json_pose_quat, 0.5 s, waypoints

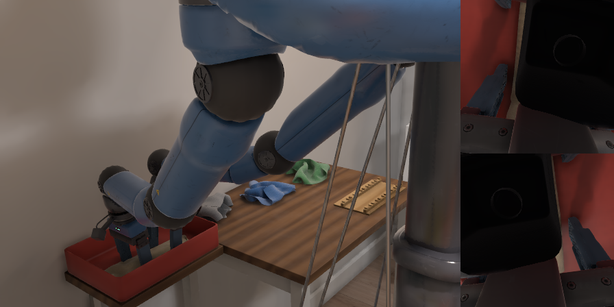R 624 -36 23, -3 12 -99, 100 2 -3, 80. L 622 55 22, -3 -12 -99, -100 -2 3, 76. Base. Camera -393 705 702, 67 -66 -33, -71 -70 -5
{"right": {"position": [0.624, -0.036, 0.023], "rotation": [0.053, -0.699, -0.712, -0.030], "gripper": 0.080}, "left": {"position": [0.622, 0.055, 0.022], "rotation": [0.053, 0.712, -0.699, 0.030], "gripper": 0.076}, "base": [0.000, 0.000, 0.000]}

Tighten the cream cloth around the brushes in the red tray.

{"right": {"position": [0.621, -0.036, 0.022], "rotation": [0.057, -0.699, -0.712, -0.030], "gripper": 0.071}, "left": {"position": [0.619, 0.055, 0.022], "rotation": [0.053, 0.712, -0.700, 0.031], "gripper": 0.069}}
